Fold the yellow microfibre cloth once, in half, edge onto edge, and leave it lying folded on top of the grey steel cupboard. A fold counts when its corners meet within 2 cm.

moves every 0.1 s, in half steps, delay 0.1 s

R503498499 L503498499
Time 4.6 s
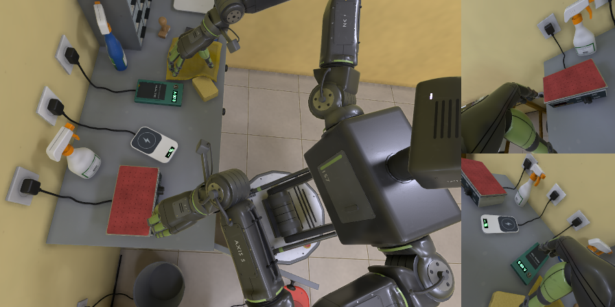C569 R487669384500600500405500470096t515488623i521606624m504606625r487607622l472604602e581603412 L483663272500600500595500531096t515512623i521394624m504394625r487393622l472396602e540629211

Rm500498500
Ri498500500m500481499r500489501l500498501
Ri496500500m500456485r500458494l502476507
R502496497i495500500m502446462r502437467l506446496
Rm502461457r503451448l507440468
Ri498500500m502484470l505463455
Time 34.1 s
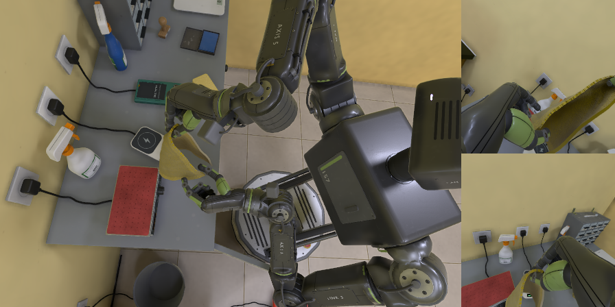C569 R481617308461590481433486573000t514538625i517552626m506545563r490543556l478542551e543576370 L492655292434517573575501567022t515479624i515428625m506457574r490460566l479461559e563696221

hold
hold
hold
hold
hold
hold
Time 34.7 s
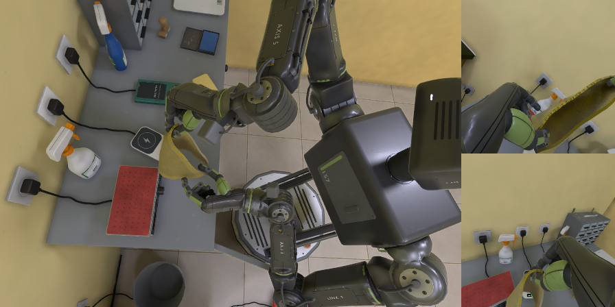C569 R481617308461590481433486573000t514538625i517552626m506545563r490543556l478542551e543576370 L492655292434517573575500567022t515479624i515428625m506457574r490460566l479461559e563696221

hold
hold
hold
hold
L503498499t500495500i500504500
L504498500
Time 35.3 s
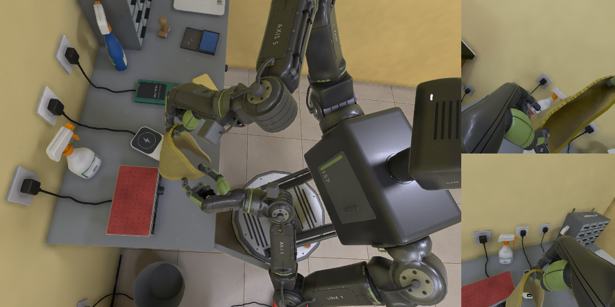C569 R481617308461590481433486573000t514538625i517552626m506545563r490543556l478542551e543576370 L492655292434517573575500567021t515479624i515428625m506457574r490460566l479461559e563696221

L506498501501500498500t500495500i500504500
L508498502t500496500i500504500
L508498502t500496500i500504500
Lt500496500i500504500
L505496503t500496500i500504500
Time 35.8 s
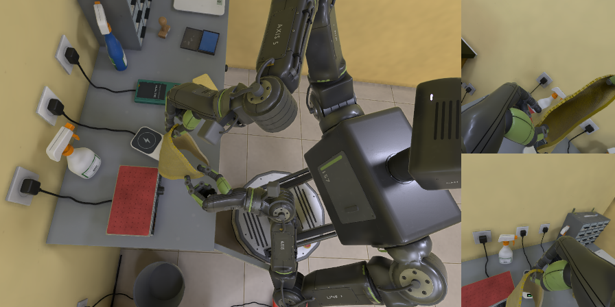C569 R481617308461590481433486573000t514538625i517552626m506545563r490543556l478542551e543576370 L493655293434518573574500567011t516471624i516434625m506457574r490460566l479461559e563697222

L507496504t500496500i500504500
Lt499496500i500504500
L506498501t499496500i500505500
L506498501t499496500i500505500
L506498501t500495500i500505500
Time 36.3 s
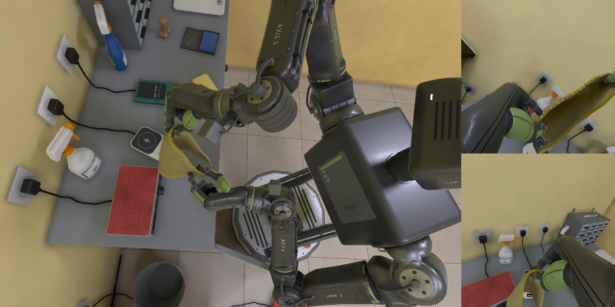C569 R481617308461590481433486573000t514538625i517552626m506545563r490543556l478542551e543576370 L494655294434518573575500567001t515465624i516441626m506457574r490460566l479461559e563697223

Lt500495500i500505500
Lt500495500i500505500
Lt500495500i501506500
Lt500493499i501507498
Lt500492499i501508498
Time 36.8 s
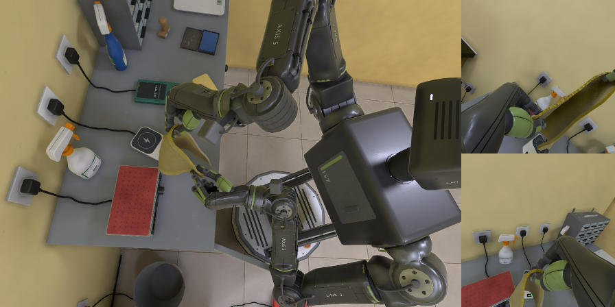C569 R481617308461590481433486573000t514538625i517552626m506545563r490543556l478542551e543576370 L494655294434518573575500567000t515462626i516445626m506457574r490460566l479461559e563697223

Lt500494498i501506499
Lt501489496i502510497m500500499r500500499l500500499
Lt502485495i503515495m500500497r500500497l500500497
Lt501483494i502516494l501500497
Li502515494m500500497r500500497
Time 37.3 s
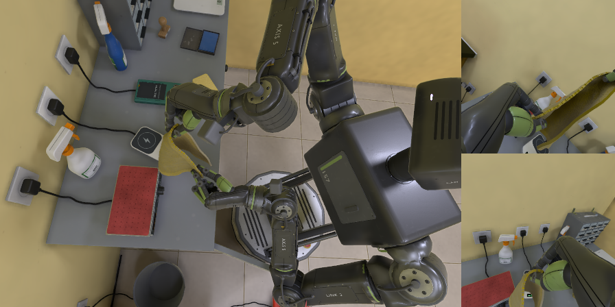C569 R481617308461590481433486573000t514538625i517552626m506545563r490543556l478542551e543576370 L494655294434518573575500567000t515462626i517447626m506457572r490460564l479461557e563697223

Lm500500497r500500497l501499498
Lm500500497l500500498
Lm500500497r500500497l500500498
Lm500500497l500500498
Lm500500497r500499497l500499498
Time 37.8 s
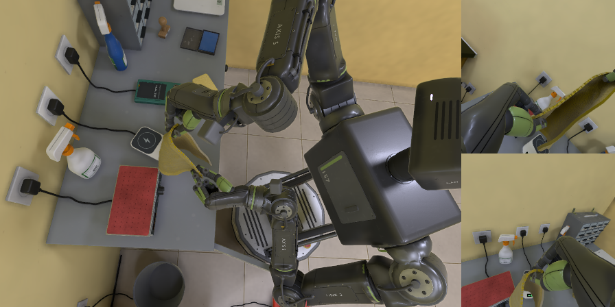C569 R481617308461590481433486573000t514538625i517552626m506545563r490543556l478542551e543576370 L494655294434518573575500567000t515461626i517446626m506456568r491460560l479460554e563697223

Lm500500497l500499498
R504498498500498500500e494506503 L504498498m500500497
R504500498500496500500e489512512 L504498493497504501500m500499498r499499499l500499499
R503504499497490501500e484522523 L501498487494506499500r499499499l500499499
R503512502493484500500 L501498478488510497500m500499499
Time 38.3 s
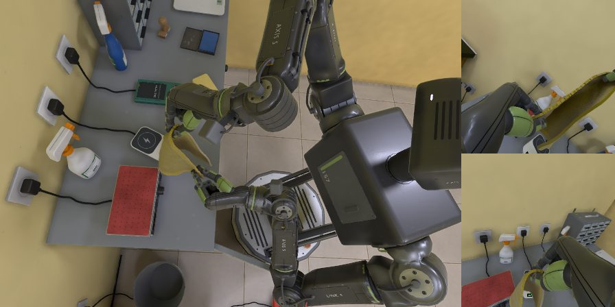C569 R481618308461590479431486571000t514538625i517552626m506545563r490543556l478542551e541579373 L494655294436519574576500565000t515461626i517446626m506456563r490459557l478459552e563696220

R505516503488478500500e488538549 L500500472484514495500r500499499e493472445
R505520503488474500500 L499500465480518495500
R505526503487470499500 L500498461478520494500r500499499
R507530504487470499500 L501498459478520494500
R510530506486470501500 L502498462478520494500
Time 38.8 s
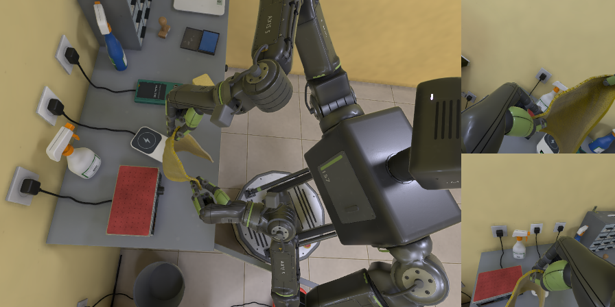C569 R482624308468587462416494555000t514538625i517552626m506545563r490543556l478542551e539590387 L494656285448534578584507553000t515461626i517446626m506455563r490458556l478458551e562688204

R512534507486470501500 L503498463478520494500
R513538505487470499500 L503498463476520493500
R513542505487470499500 L502496464476520493500
R516544505486470501500 L506498466479520492500
R520546502486468501500 L508498470479520492500
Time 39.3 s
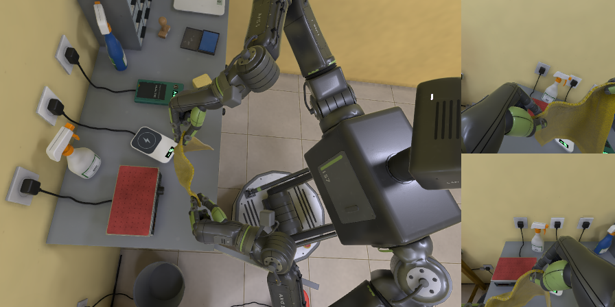C569 R485635309482581444405499530000t514538625i517552626m506545563r490543556l478542551e541608402 L495656276465553577593510535000t515461626i517446626m506455563r490457556l478458551e563676190

R522548501486470501500 L510498471478518494500
R523550500487470499500 L511500474478520494500
R523552500488470500500 L511502477478520494500
R524552498487470502500 L512504479478520494500
R525550496487472499500 L515506483478518494500
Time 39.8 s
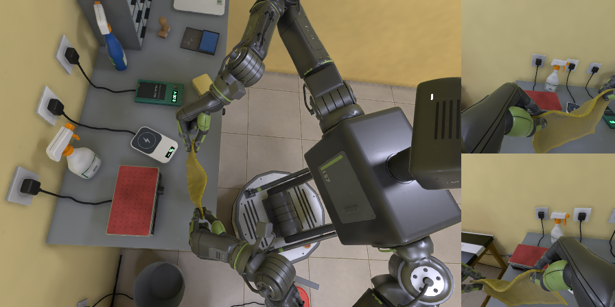C569 R491648308500573431400501501000t514538625i517552626m506545563r490543556l478542551e547627412 L498657269482570569598510516000t516461626i517447626m506455563r490457556l478458551e564666182

R524544495488474500500 L514506485481516493500
R520538493491478499500 L511506488484514495500e499474490
R516530493493482500500 L509504492488512497500
R512520495496486500500 L508502493490508497500
R509512496496492500500 L507502495494504499500
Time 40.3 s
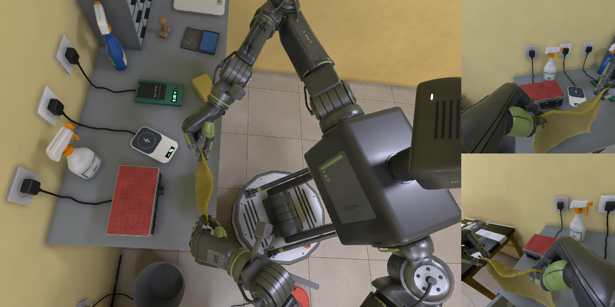C569 R497659307515566426402500481000t514538625i517552626m506545563r490543556l478542551e551635414 L501660265494580559600506501000t516461626i517447626m506455563r490457556l478458551e564660180

R506506497497496501500 L504500498496502500500
R505502499500498500500 L504500498498502499500
hold
hold
hold
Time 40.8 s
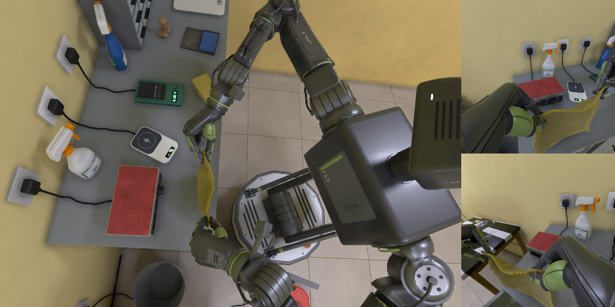C569 R498661307517565426403500478000t514538625i517552626m506545563r490543556l478542551e551636414 L501660265496582557600505499000t516461626i517447626m506455563r490457556l478458551e563660180

hold
hold
hold
hold
hold
